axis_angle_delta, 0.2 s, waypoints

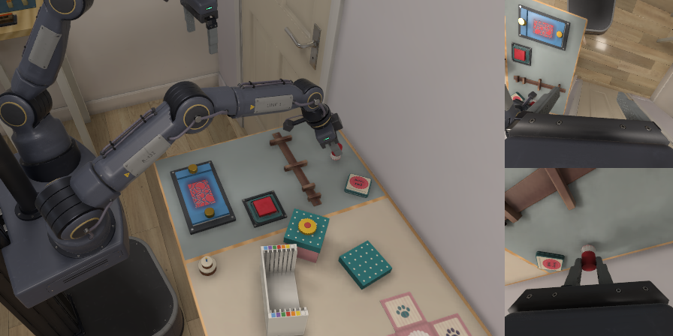R 763 -291 904, 41 -24 -88, 50 87 0, 26. L 521 20 1178, 0 0 -100, 0 100 0, 110. Base. Camera 101 -877 1794, 35 55 -76, 84 -54 0

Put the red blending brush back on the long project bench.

right position: 0.0 0.0 -0.8; rotation: -0.53 -0.85 0.01 0.4; gripper: 0.0
left position: 0.0 0.0 0.0; rotation: 0.11 -0.99 0.00 0.1
base: 0.0 0.0 0.0
